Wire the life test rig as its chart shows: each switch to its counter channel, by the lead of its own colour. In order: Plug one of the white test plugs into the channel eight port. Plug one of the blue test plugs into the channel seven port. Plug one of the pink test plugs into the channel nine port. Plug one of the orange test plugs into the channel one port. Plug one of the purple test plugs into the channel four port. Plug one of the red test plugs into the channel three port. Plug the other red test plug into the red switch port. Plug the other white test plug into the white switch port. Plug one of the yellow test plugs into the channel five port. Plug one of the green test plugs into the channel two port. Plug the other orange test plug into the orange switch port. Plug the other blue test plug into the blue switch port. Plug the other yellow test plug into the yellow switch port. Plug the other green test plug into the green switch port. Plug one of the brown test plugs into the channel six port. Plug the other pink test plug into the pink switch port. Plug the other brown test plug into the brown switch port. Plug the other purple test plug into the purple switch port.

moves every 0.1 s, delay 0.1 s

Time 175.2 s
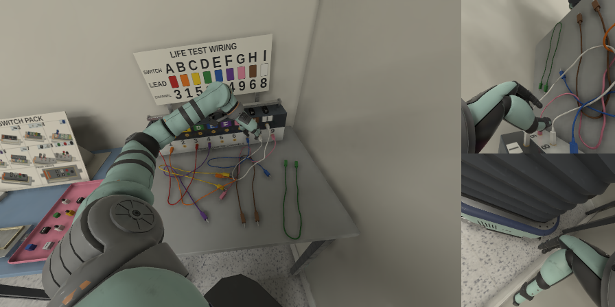C543 R554741177519588456478547585080t513490603i518589604m503590605e537624157 L511595372517593534420494559013t513479605i513443605m505463562e427569336 E541537

L483500487500517501500
L483500487501517501500
L483500487501517501500
L483500487501517501500
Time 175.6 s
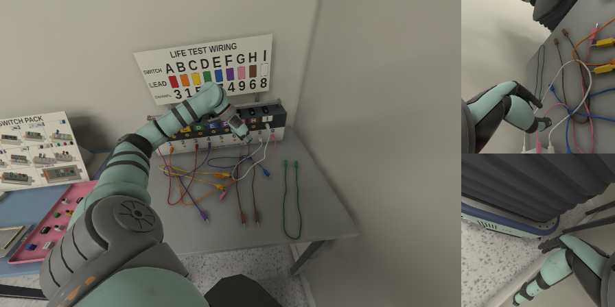C543 R554741177519588456478547585080t513490603i518589604m503590605e537624157 L503595366525592529437492578013t513479605i513443605m505463562e422568334 E541537

L483500487501517501500
L483500487501517500500
L483501487501517500500
L483502487502517501500
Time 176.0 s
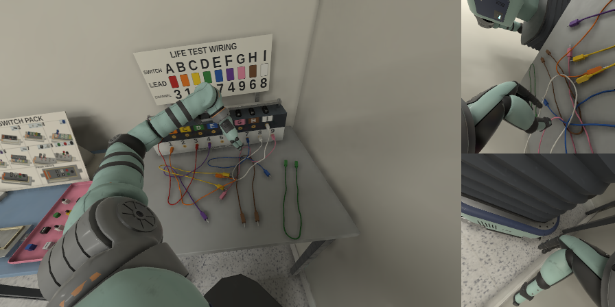C543 R554741177519588456478547585080t513490603i518589604m503590605e537624157 L496596361531592524459490591013t513479605i513443605m505463562e418566332 E541537

L484503487502517500500
L484505487501517500500
L483508487501517500500
L484512487501517500500
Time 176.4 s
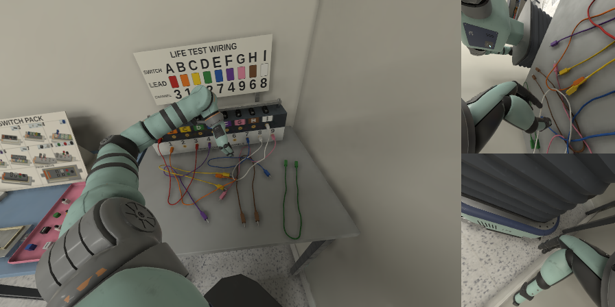C543 R554741177519588456478547585080t513490603i518589604m503590605e537624157 L489598356537591518484488598013t513479605i513443605m505463562e414565330 E541537

L484520487501517500500
L485525487501516500500
L489523490501512500500
L493518495501507501500
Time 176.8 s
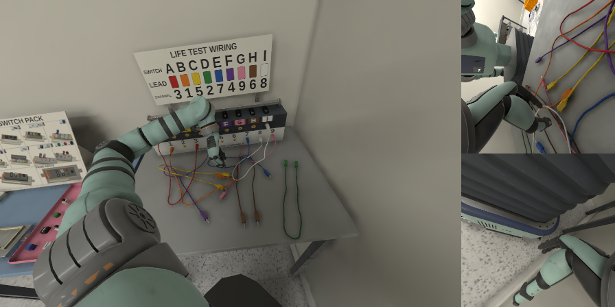C543 R554741177519588456478547585080t513490603i518589604m503590605e537624157 L482606350541591509509486599013t513479605i513443605m505463562e411568327 E541537

L497511497
L500505498
L500501498500500500500
hold
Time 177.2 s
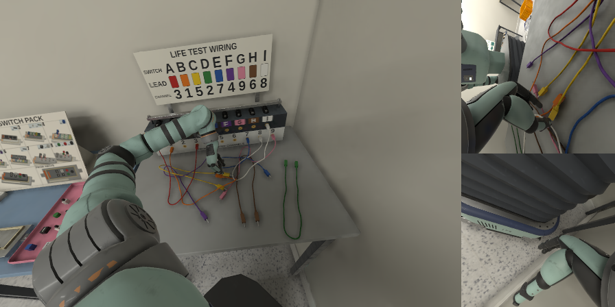C543 R554741177519588456478547585080t513490603i518589604m503590605e537624157 L481613349541591507515485598013t513479605i513443605m505463562e411572326 E541537

hold
L500499499
hold
hold
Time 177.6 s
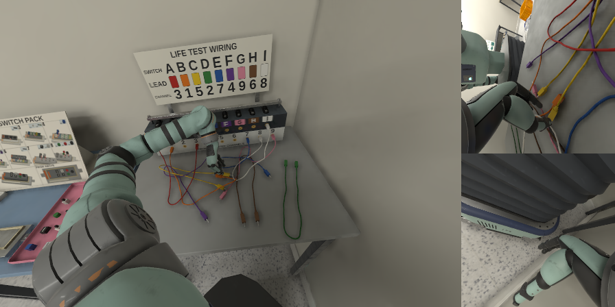C543 R554741177519588456478547585080t513490603i518589604m503590605e537624157 L480613349541591507515485598013t513479605i513443605m505463562e411572326 E541537

L500496499498497500500t500502500i500498500
L500495499496495501500
L500495499495493501500i500498500
L501495499494491501500
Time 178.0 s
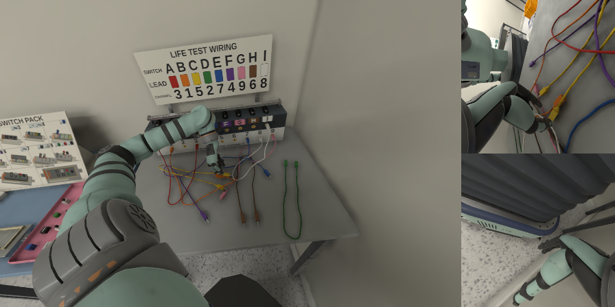C543 R554741177519588456478547585080t513490603i518589604m503590605e537624157 L480612349540591506510490599015t513480605i513442605m505463562e411571326 E541537

L501495499493490500500
L500495499493490500500
L500496499493490500500e497503497
L500496498493490499500
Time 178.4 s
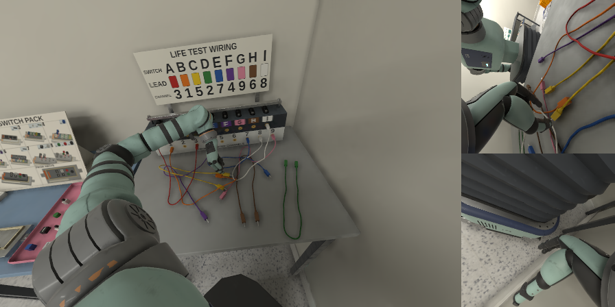C543 R554741177519588456478547585080t513490603i518589604m503590605e537624157 L481611349539592502495500600016t513480605i513441606m505463562e410570326 E541537

L500497498493490499500
L500497499494490499500
L500498499494490498500
L500500499494490498500
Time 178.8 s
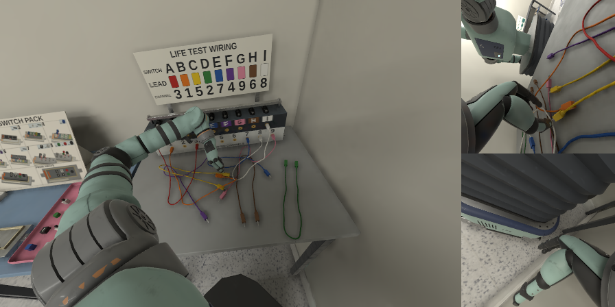C543 R554741177519588456478547585080t513490603i518589604m503590605e537624157 L481610349540591499480510597016t513480605i513441606m505463562e408571325 E541537

L500502499495492498500
L500503498496495499500
L500503498
L500503499
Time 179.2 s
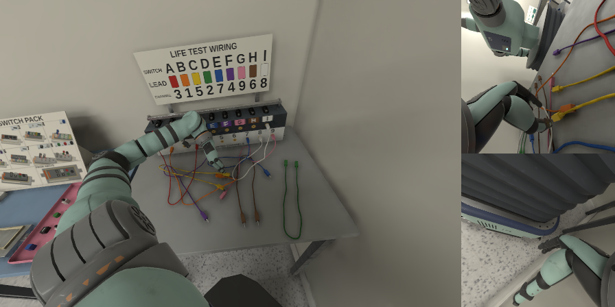C543 R554741177519588456478547585080t513490603i518589604m503590605e537624157 L481612349543590496470518594016t513480605i513441606m505463562e407573323 E541537

hold
hold
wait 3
L501498498
hold
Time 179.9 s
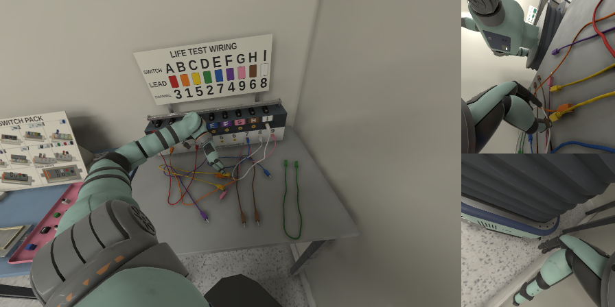C543 R554741177519588456478547585080t513490603i518589604m503590605e537624157 L481613349543590496470518594016t513480605i513441606m505463562e407574323 E541537

hold
hold
L500499499501501500500
L500499499502503500500t500499500i500501500
L501500499503507501500
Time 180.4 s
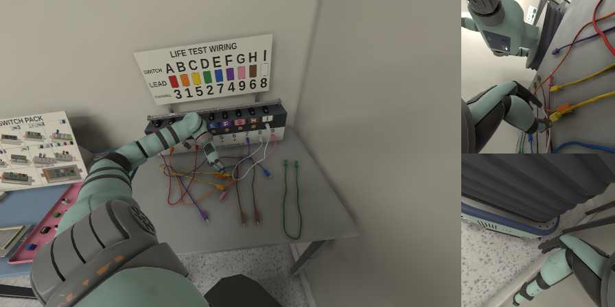C543 R554741177519588456478547585080t513490603i518589604m503590605e537624157 L481613349543590496471518594016t513480605i513441606m505463562e407574323 E541537

L501501499504510501500
L501501499505510501500
L501501499505510501500t500499500i500501500
L501502499505511501500
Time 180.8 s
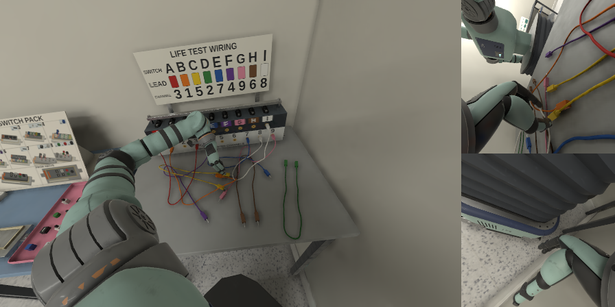C543 R554741177519588456478547585080t513490603i518589604m503590605e537624157 L481614349541591496483512598015t513480605i513442606m505463562e410574325 E541537

L501503499506511501500t500499500i500501500
L501505498506510500500t500499500
L501506498505509500500
L500506499503507500500
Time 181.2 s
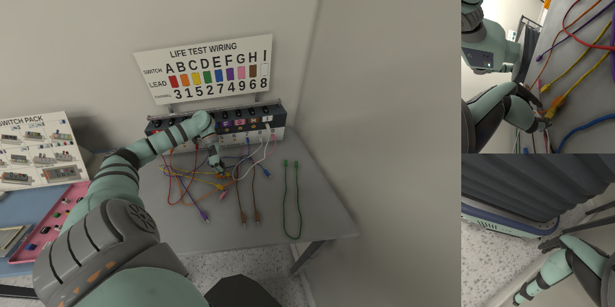C543 R554741177519588456478547585080t513490603i518589604m503590605e537624157 L482617349540592497499504600013t513479605i513443606m505463562e413575327 E541537

L500505499502504500500
L501504499
L500503499
hold
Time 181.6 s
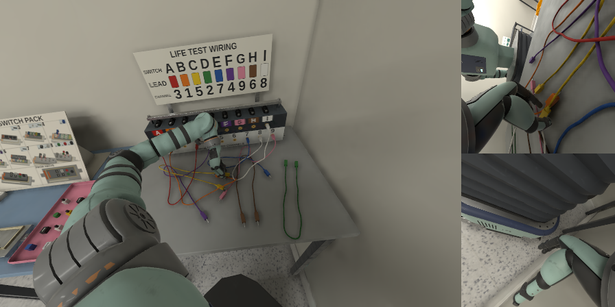C543 R554741177519588456478547585080t513490603i518589604m503590605e537624156 L482620349540592497506500600013t513478605i513443606m505463562e414577327 E541537

hold
Lt500497500i500503500
Lt500495500i500506500
Lt500495500
Lt500495500i500506500
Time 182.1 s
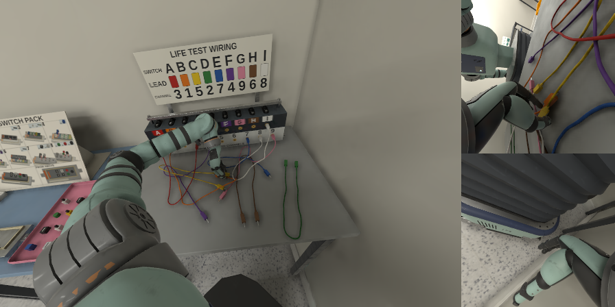C543 R554741177519588456478547585080t513490603i518589604m503590605e537624157 L482620349540592497506500600009t513476605i513445606m505463562e414577327 E541537

Lt500500499i501507500
Lt500497499i500504499
Lt500492498i501508497m500500499
Lt501487497i502511496m500500497
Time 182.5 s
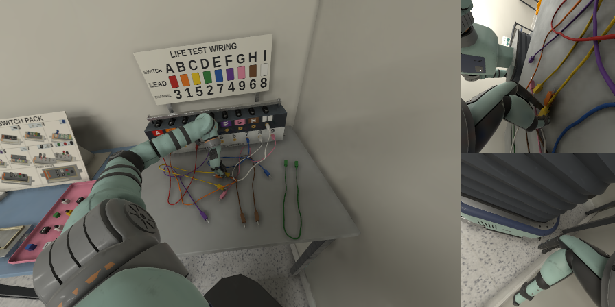C543 R554741177519588456478547585080t513490603i518589604m503590605e537624157 L482620349540592497506500600006t513475604i513450606m505463562e414577327 E541537

hold
Lt501491498i501508498m500500497
Lt501495499i500505499m500500497
Li500505498
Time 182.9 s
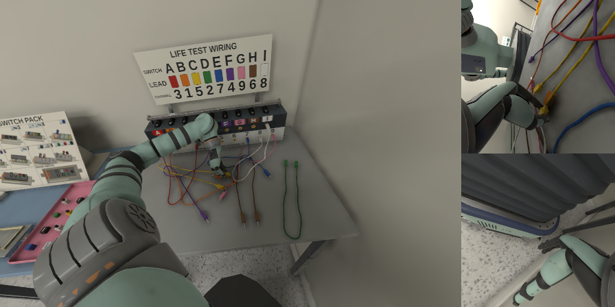C543 R554741177519588456478547585080t513490603i518589604m503590605e537624157 L482620349540592497506500600002t512472604i514451606m505463559e414577327 E541537

Lt501494499i501506498m500500498
L500498499t501492498i501508497
L498493499t501491497i501509497m500500498
L497487500t501490497m500500498
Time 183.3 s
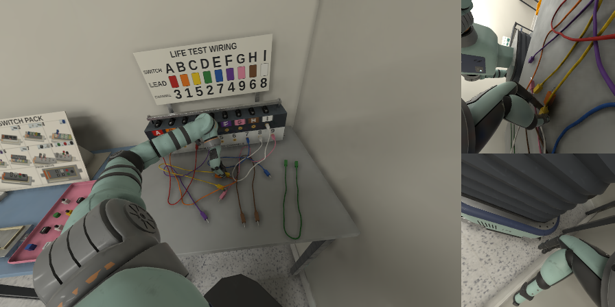C543 R554741177519588456478547585080t513490603i518589604m503590605e537624156 L482620349540592497506500600003t512472605i513451606m505463557e414577327 E541537

L497478500500499500500m500500498
L497473501500496500500m500500498
L498479503500491499500
L499487506500486498500
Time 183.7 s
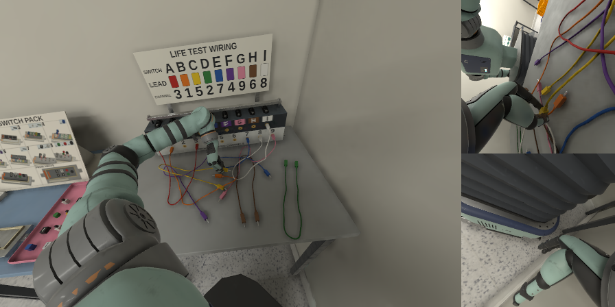C543 R554741177519588456478547585080t513490603i518589604m503590605e537624156 L480612350540592499503500600002t512471604i513451606m505463554e412571327 E541537

L499493508500483498500
L500497507500483498500
L500498507500483497500
L500498507500483497500
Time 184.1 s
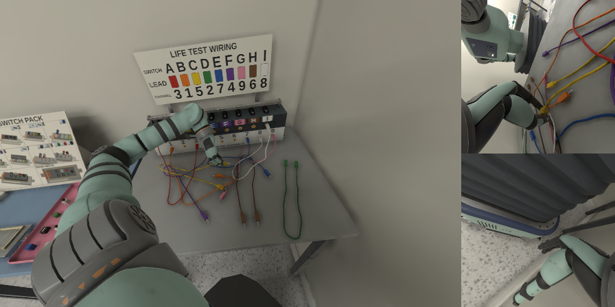C543 R554741177519588456478547585080t513490603i518589604m503590605e537624157 L480609353541591508480501598002t512471604i513451606m505463554e408570324 E541537

L499498507501483498500
L499498506501483498500
L500498506501483498500
L500498507501484498500
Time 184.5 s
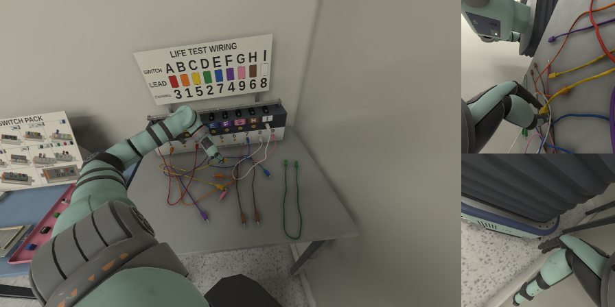C543 R554741177519588456478547585080t513490603i518589604m503590605e537624157 L480609357541589519455501589002t512471604i513451606m505463554e403572320 E541537

L500498507501483498500
L501498507502483499500
L500497507502483499500
L500497506502483498500
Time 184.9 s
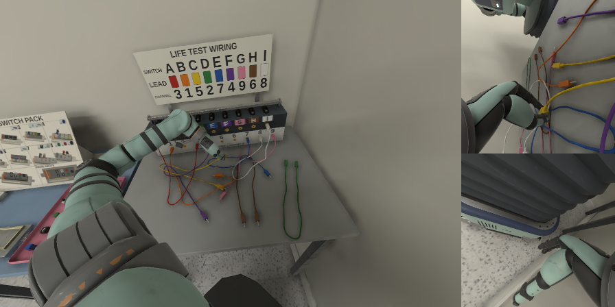C543 R554741177519588456478547585080t513490603i518589604m503590605e537624157 L480609362536588531434501575002t512471604i513451606m505463554e400574316 E541537

L501498506502483498500
L501498507502483498500
L501498507502484499500
L501498507502484499500
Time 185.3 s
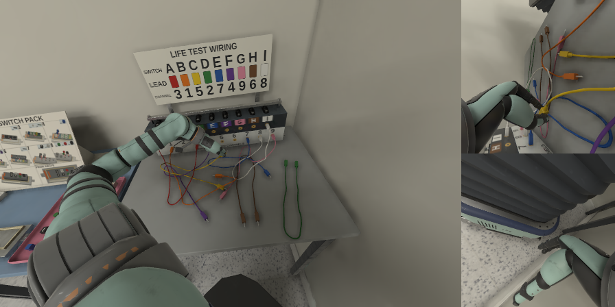C543 R554741177519588456478547585080t513490603i518589604m503590605e537624157 L480609365529586541417502555002t512471604i513451606m505463554e397576313 E541537

L500498507502483499500e497502495
L500498507502483499500
L501498507502483499500
L501498507502483499500
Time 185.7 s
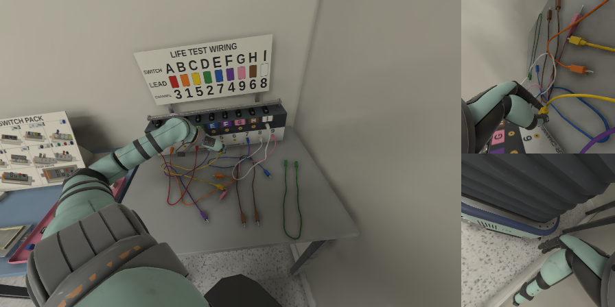C543 R554741177519588456478547585080t513490603i518589604m503590605e537624157 L480609370519585550405502532002t512471604i513451606m505463554e396576311 E541537

L501498508502483500500t502490497i502511496m500499499
L501498509503483500500t502491498i501510497
L501499509503483500500t502489497i502511496
L501501510502484500500t502487496i502513495
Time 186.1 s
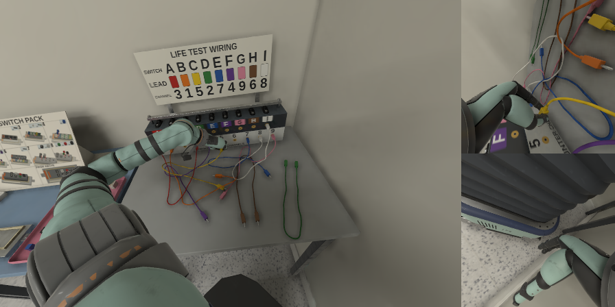C543 R554741177519588456478547585080t513490603i518589604m503590605e537624157 L480609374505583555400502507002t512471604i513451606m505462553e396575311 E541537

L501502511502486500500t503485495i503515494
L501504510502489500500t503483494i503516493
L500506508501493500500t503482493i503518493
L500505507501496500500t503487496i502512496
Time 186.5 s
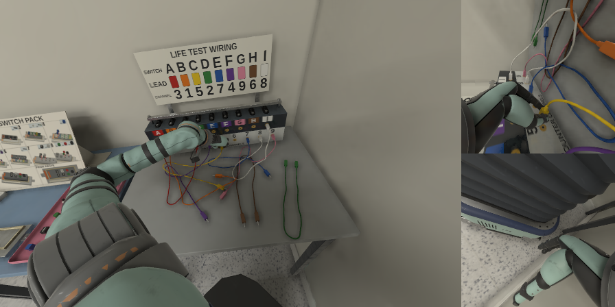C543 R554741177519588456478547585080t513490603i518589604m503590605e537624157 L480611379493582557401502486002t512471604i514451605m505462553e398578313 E541537

L500504505t502491497i500509497
L499502503
hold
Lt503491498
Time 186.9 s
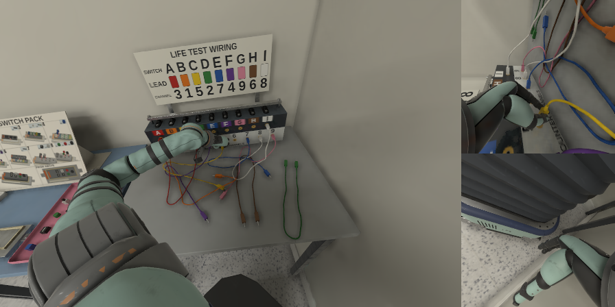C543 R554741177519588456478547585080t513490603i518589604m503590605e537624157 L479613382491581558402502482002t512471604i513451606m505462553e400581313 E541537

hold
hold
hold
hold
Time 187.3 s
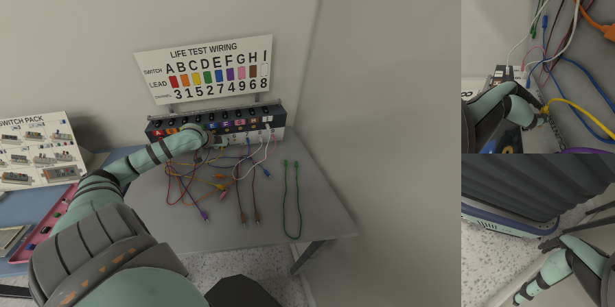C543 R554741177519588456478547585080t513490603i518589604m503590605e537624157 L479613382491581558402502482002t513471605i513451606m505462553e400581313 E541537

hold
hold
hold
hold
L501498502498501500500
